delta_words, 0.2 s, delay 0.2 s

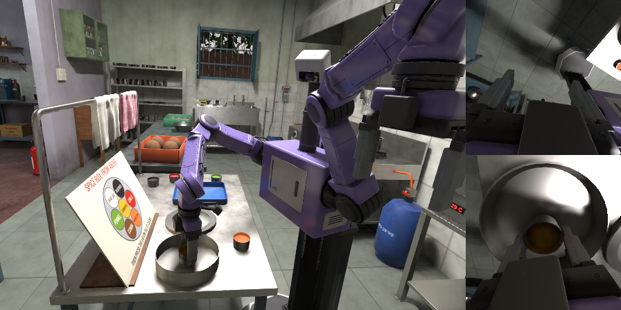R -109 517 682, -1 100 1, -44 -1 90, 61. L 228 119 316, 0 100 0, -44 0 90, 94. Base. Camera 573, 2 28 96, 100 -6 0

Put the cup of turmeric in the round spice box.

R down 6 away 1 tipaway 0 close 3 B500500500
